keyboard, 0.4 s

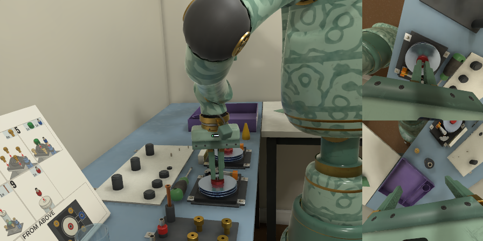R 153 85 1188, -1 100 -3, -75 -2 -66, 110. L 65 329 713, 0 100 0, -100 0 7, 8. Base. Camera 380, -2 25 97, 100 7 0

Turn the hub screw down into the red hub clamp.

L> r1 e49 x8
